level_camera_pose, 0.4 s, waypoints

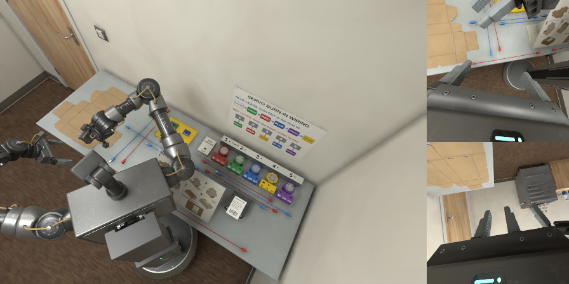R -602 1051 605, -76 58 30, -37 0 -93, 29. L -659 1055 492, 46 82 35, 60 1 -80, 110. Base. Camera 1404, 6 88 48, 100 -6 0
R350763401424558530463500407029 L335764373546582535560501420110 B500500500

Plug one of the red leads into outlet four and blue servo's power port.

R350762401424557530463500407029 L336763372545582535560501420110 B523500504
